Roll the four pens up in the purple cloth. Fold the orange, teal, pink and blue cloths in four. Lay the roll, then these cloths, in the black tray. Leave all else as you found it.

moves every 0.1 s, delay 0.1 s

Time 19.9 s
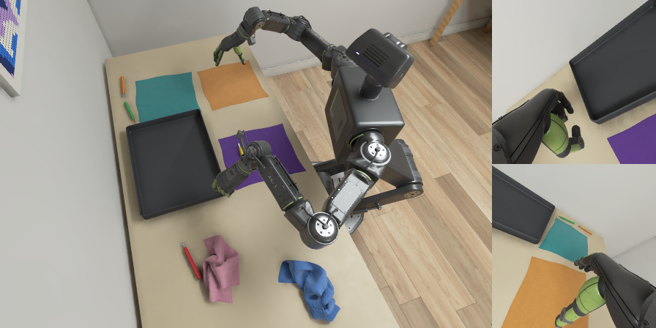C559 R479720514500600500400500495096t515488623i521606624m504606625r487607622l472604602e556709559 L481741366500600500591500541014t517473606i517432608m506456574r490460566l478460559e554704317

L482500453
L481500453499498501500
L481501453499497501500
L480501454500497501500
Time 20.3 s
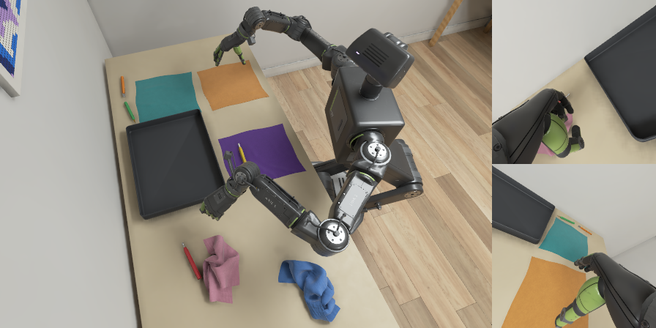C559 R479720514500600500400500495096t515488623i521606624m504606625r487607622l472604602e556709559 L472742346500600500590500545014t517473606i517432608m506456574r490460566l478460559e558704314

L479501454500497501500
L478502455500497500500
L478504456499497500500e490499505
L478511460499497501500e489500507
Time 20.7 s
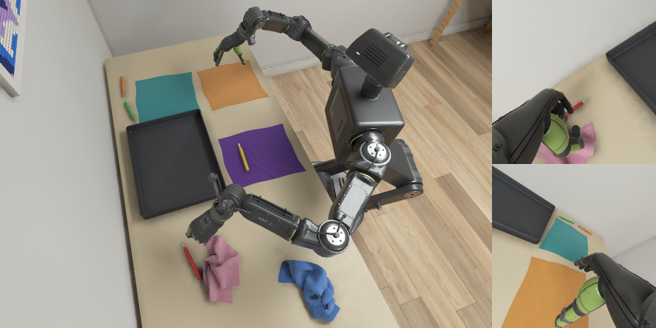C559 R479720514500600500400500495096t515488623i521606624m504606625r487607622l472604602e556709559 L462743326501600501587499548014t517473606i517432608m506456574r490460566l478460559e556705316

L479517464499497501500
L484520474
L489518484500499501500
L495510493500499501500
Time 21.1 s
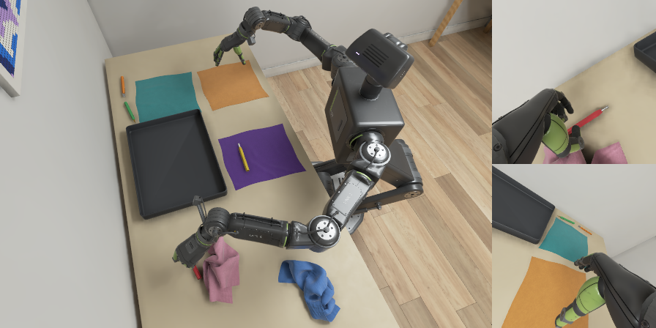C559 R479720514500600500400500495096t515488623i521606624m504606625r487607622l472604602e556709559 L454749313501600500586499551014t517473606i517432608m506456574r490460566l478460559e552706319

hold
hold
hold
hold
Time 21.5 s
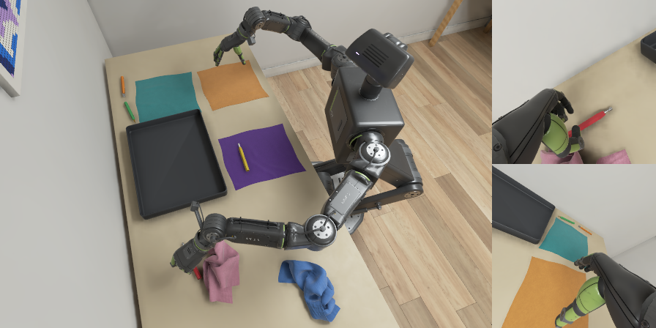C559 R479720514500600500400500495096t515488623i521606624m504606625r487607622l472604602e556709559 L453752311500600500586500552014t517473606i517432608m506456574r490460566l478460559e551708319

L500499502
hold
hold
L501498501
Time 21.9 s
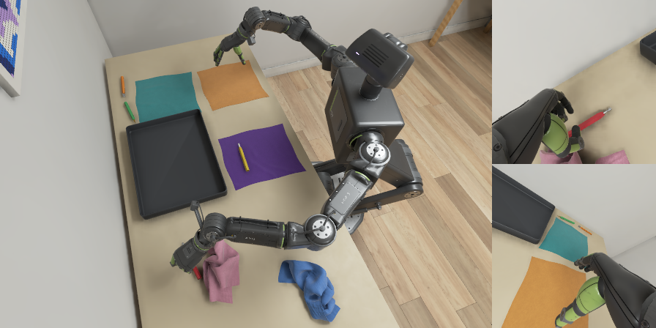C559 R479720514500600500400500495096t515488623i521606624m504606625r487607622l472604602e556709559 L453752312500600500586500552014t517473606i517432608m506456574r490460566l478460559e551708320

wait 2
L501504500
L501510500
L501516500
L500519500
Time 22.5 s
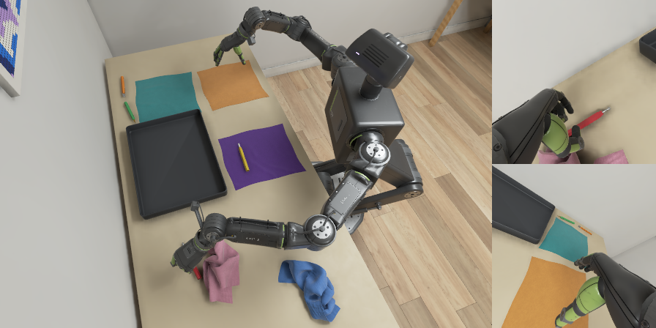C559 R479720514500600500400500495096t515488623i521606624m504606625r487607622l472604602e556709559 L453755312500600500586500552014t517473606i517432608m506456574r490460566l478460559e551709320

L500519500
L501515500
L501510500
L501507500
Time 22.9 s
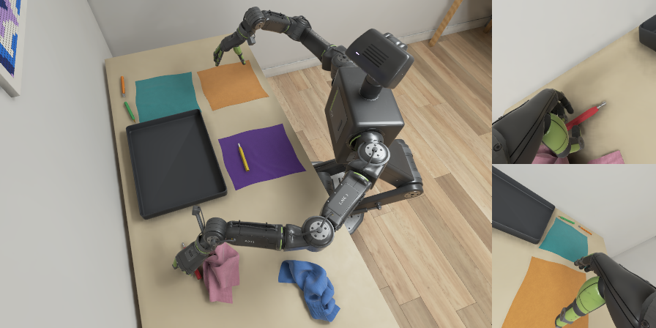C559 R479720514500600500400500495096t515488623i521606624m504606625r487607622l472604602e556709559 L452762312500600500586500552014t517473606i517432608m506456574r490460566l478460559e551712320

L501505500
L501503500
hold
hold
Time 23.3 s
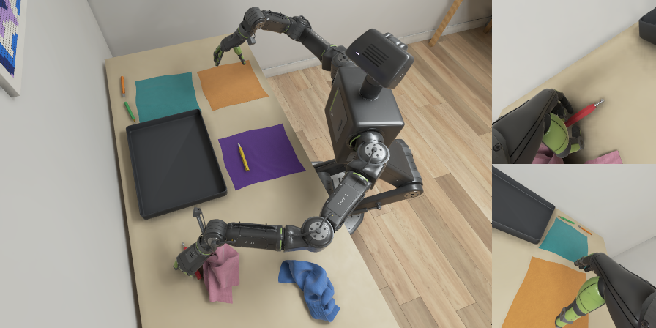C559 R479720514500600500400500495096t515488623i521606624m504606625r487607622l472604602e556709559 L452765312500600500586500552014t517473606i517433608m506456574r490460566l478460559e551713320

hold
hold
L501500500
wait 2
Lt500495500i500504500
hold
Li500504500
Li500504500
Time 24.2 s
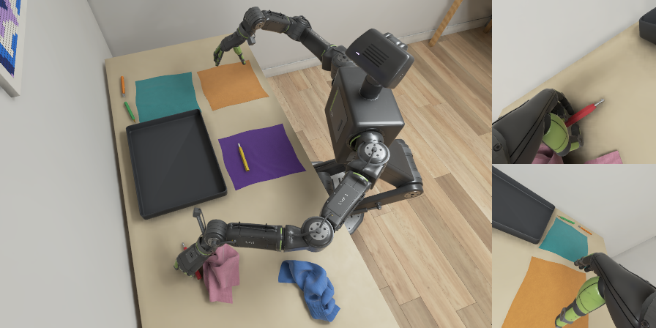C559 R479720514500600500400500495096t515488623i521606624m504606625r487607622l472604602e556709559 L452765312500600500586500552008t517469606i518436607m506456574r490460566l478460559e551713320

Li500504501
Lt500499500i500504501
Lt500498500i500504500
Lt501497500i501505500
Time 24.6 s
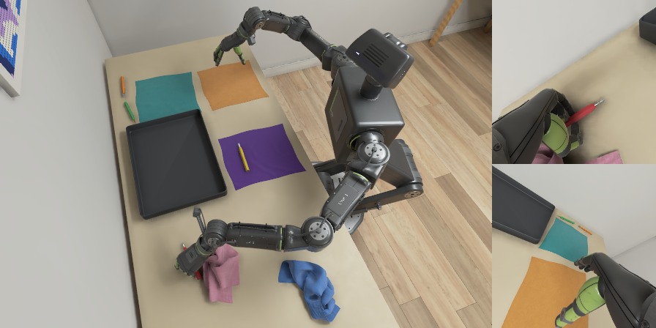C559 R479720514500600500400500495096t515488623i521606624m504606625r487607622l472604602e556709559 L452765312500600500586500552005t517468606i518440608m506456574r490460566l478460559e551713320

Lt500500499i500501499
Lt501498498i501503498m500500497r500500498l501500498
L501500500r500500497
Lt501496499m500500497l501500497
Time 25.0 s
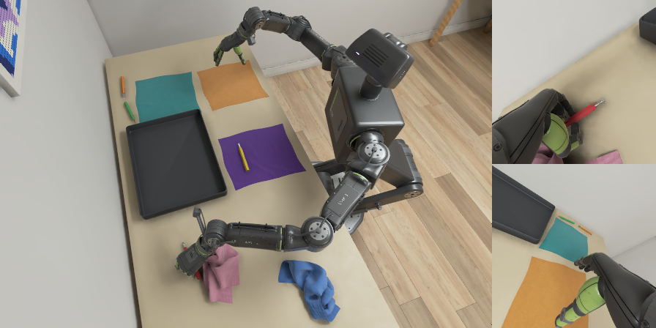C559 R479720514500600500400500495096t515488623i521606624m504606625r487607622l472604602e556709559 L452765312500600500586500552004t518467606i519441607m507456573r490460565l479460558e551713320

Lt500497499m500500497r500500497
Lm500500497r500500497l500500498
Lm500500497l500500498
Lm500500497r500500497l500500498
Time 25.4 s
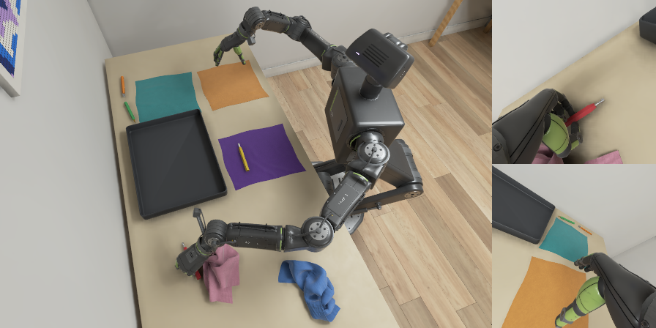C559 R479720514500600500400500495096t515488623i521606624m504606625r487607622l472604602e556709559 L452765312500600500586500552003t518467606i519441607m507456568r490460560l479460554e551713320

hold
L501499500m500500497r500499498l500499498
L501497500
L501495500
L501492500m500499499r500499499l500499499
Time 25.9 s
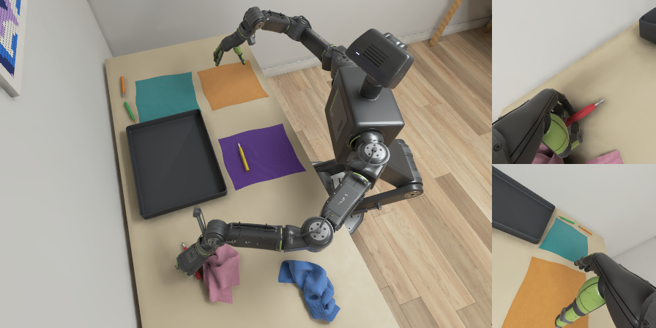C559 R479720514500600500400500495096t515488623i521606624m504606625r487607622l472604602e556709559 L453765312500600500586500552003t518466606i519441607m507456565r490459558l478459553e551713320

L501490500
L501489500
L500489500
L501490500
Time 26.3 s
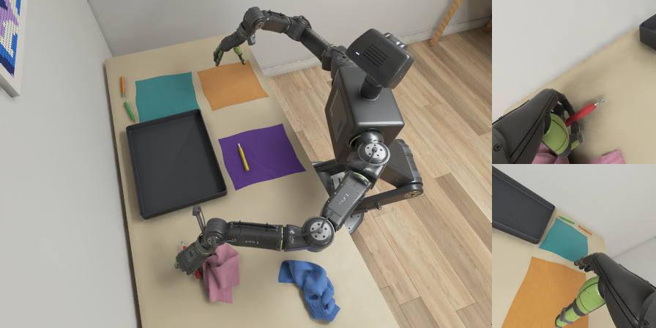C559 R479720514500600500400500495096t515488623i521606624m504606625r487607622l472604602e556709559 L453761312500600500586500552003t518466606i519441607m507455564r490458558l478459552e551712320

L501489502
L501481508
L502473515500501500500e500487499
L503471522500502500500
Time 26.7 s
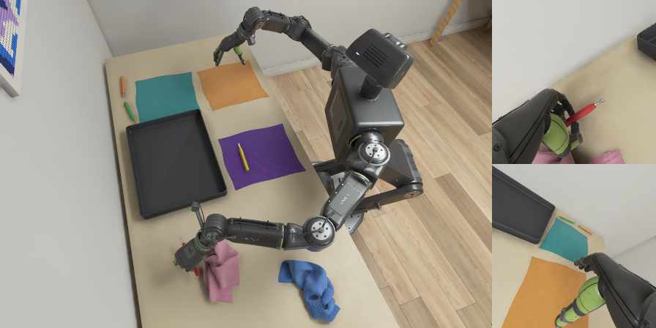C559 R479720514500600500400500495096t515488623i521606624m504606625r487607622l472604602e556709559 L453755314500600500586500552003t518466606i519441607m507455564r490458558l478459552e551710320

L504473527500502500500
L504477532500502500500
L505482535500502500500
L510490540500503500500
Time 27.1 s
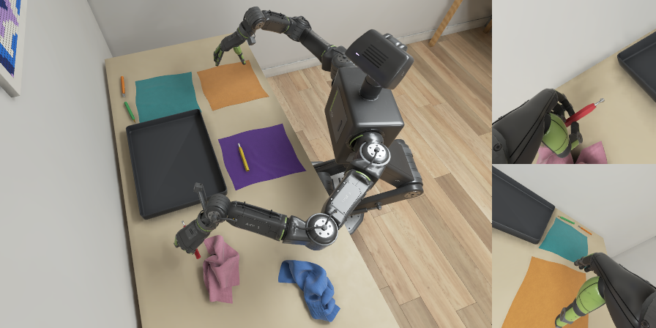C559 R479720514500600500400500495096t515488623i521606624m504606625r487607622l472604602e556709559 L455744328499600500587501549003t518466606i519441607m507455564r490458558l478459552e551705320

L515495545500503500500
L519499546500503499500e500498500
L520499546501503499500e499496501
L522499545501503500500
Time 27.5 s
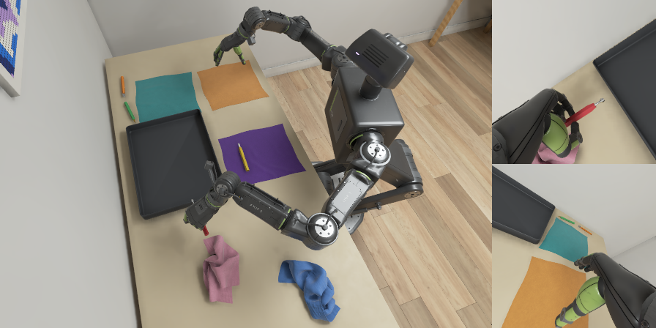C559 R479720514500600500400500495096t515488623i521606624m504606625r487607622l472604602e556709559 L461743345500600500589500545003t518466606i519441607m507455564r490458558l478459552e551705319

L523499544500503500500
L524499544500503499500
L525499545
L525499544501502500500
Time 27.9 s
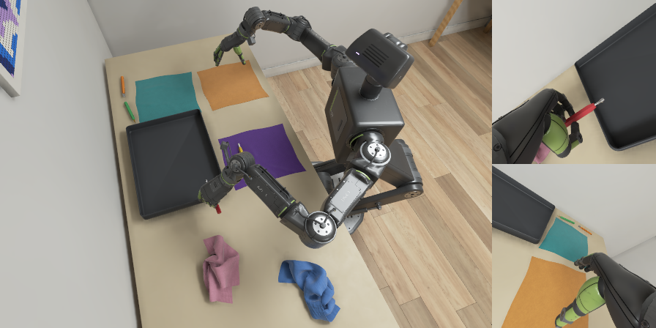C559 R479720514500600500400500495096t515488623i521606624m504606625r487607622l472604602e556709559 L473743367500600500591500542003t518466606i519441607m507455564r490458558l478459552e549705321

L525499543501503500500
L525499543500503499500e487496512
L525499543500502499500
L525499544500502499500
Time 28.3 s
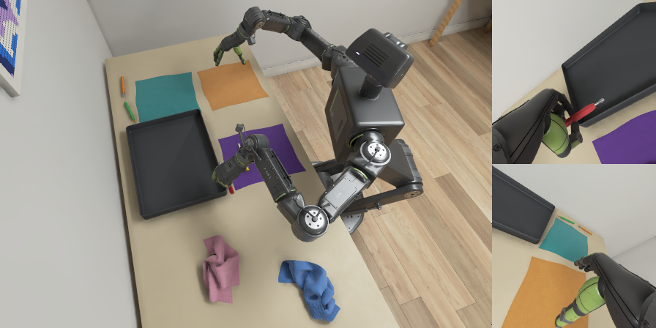C559 R479720514500600500400500495096t515488623i521606624m504606625r487607622l472604602e556709559 L483743383500600500592501538003t518466606i519441607m507455564r490458558l478459552e545704325

L524500543500502499500
L522500541500502500500
L520502538501502500500e482500525
L516508533e485496522
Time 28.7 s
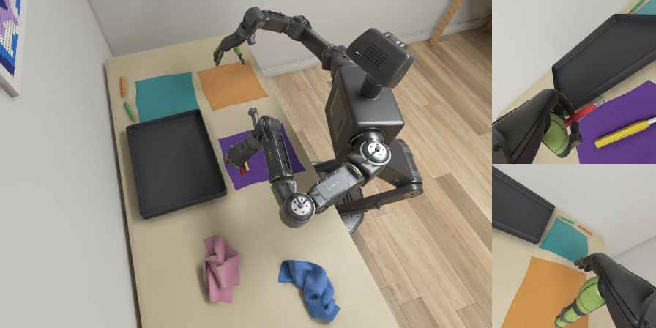C559 R479721514500600500400500495096t515488623i521606624m504606625r487607622l472604602e556709559 L493743401499600500593501536003t518466606i519441607m507455564r490458558l478459552e536704335

L513513527500501500500e487493522
L512518523e489500518
L510520521500501500500e490508517
L508518516e492508515
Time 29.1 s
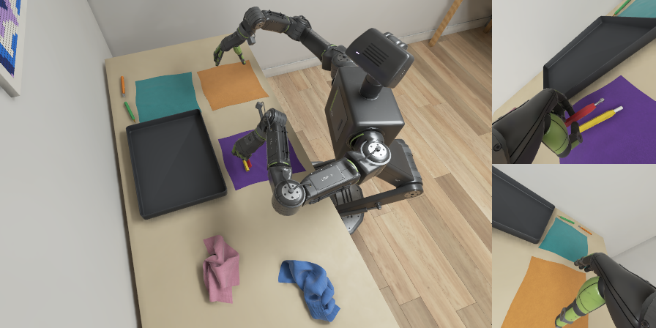C559 R479720514500600500400500495096t515488623i521606624m504606625r487607622l472604602e556709559 L499751414499600500594501534003t518466606i519441607m507455564r490458558l478459552e530704346

L506513511
L503506505
L502502501
hold
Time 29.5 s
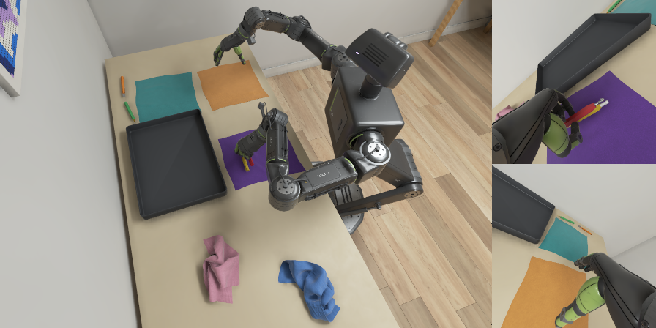C559 R479720515500600500400500495096t515488623i521606624m504606625r487607622l472604602e556709559 L500755417500600500594501534003t518466606i519441607m507455564r490458558l478459552e528706349

hold
hold
hold
L500498498
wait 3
L501505500500501500500
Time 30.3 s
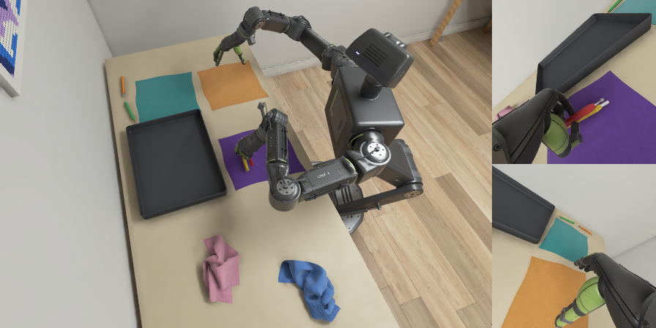C559 R479720514500600500400500495096t515488623i521606624m504606625r487607622l472604602e556709559 L500755417500600500594500534003t518466606i519441607m507455564r490458558l478459552e528706349

L501511500500502500500
L501514500
L501512500500501500500
L501507500
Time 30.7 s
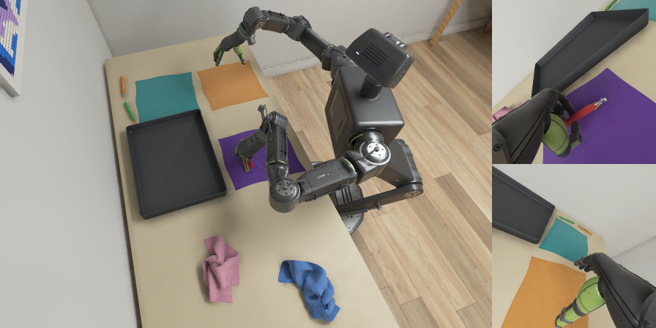C559 R479720514500600500400500495096t515488623i521606624m504606625r487607622l472604602e556709559 L500759417500600500595500533003t518466606i519441607m507455564r490458558l478459552e528708349

L501502500501501500500
hold
hold
Lt500498499i500502500r500499500
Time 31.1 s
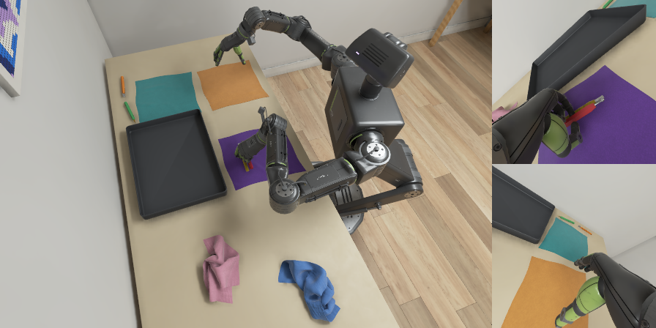C559 R479720514500600500400500495096t515488623i521606624m504606625r487607622l472604602e556709559 L500761418500600500595500531003t518466606i519441607m507455564r490458558l478459552e529709349

Lt500499500i500501500r500499500
Lt500501500i500499500r500501500
Lt500504500i500497499r500501500
Lt500505500i500496499
